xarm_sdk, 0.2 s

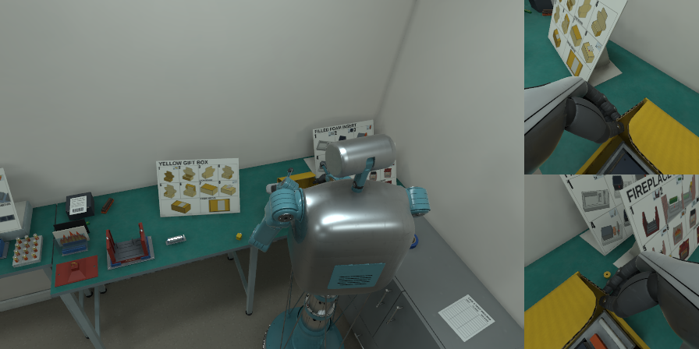R 533 -43 175, 30 61 -73, 63 -71 -33, 0, tips 17 40 123, 21 54 124, 4 56 124. L 481 170 176, 55 -40 -73, -23 -92 32, 0, tips 16 -39 124, 20 -53 124, 4 -55 125. Base. Camera -797 455 1472, 73 -11 -68, -9 -99 6
right.set_servo_cartesian([533.5, -42.6, 174.9, -155.9, -36.4, 26.8])
right.set_gripper_position(3)
right.move_thumb(16.7, 39.7, 123.1)
right.move_index(20.8, 54.2, 123.5)
right.move_middle(3.9, 55.9, 123.9)
left.set_servo_cartesian([480.9, 169.6, 175.5, 156.3, -36.7, 0.5])
left.set_gripper_position(4)
left.move_thumb(16.3, -38.7, 123.6)
left.move_index(20.4, -53.3, 123.7)
left.move_middle(4.3, -55.1, 124.8)
base.move(0.0, 0.0, 0.0)

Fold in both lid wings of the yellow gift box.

right.set_servo_cartesian([530.5, -36.8, 175.1, -156.8, -37.1, 29.1])
right.set_gripper_position(0)
right.move_thumb(18.6, 48.1, 120.0)
right.move_index(20.4, 48.8, 121.6)
right.move_middle(4.0, 53.6, 122.9)
left.set_servo_cartesian([480.6, 163.5, 175.7, 157.1, -37.0, -1.8])
left.set_gripper_position(0)
left.move_thumb(16.7, -40.8, 122.5)
left.move_index(20.9, -52.3, 123.5)
left.move_middle(4.3, -53.8, 124.2)
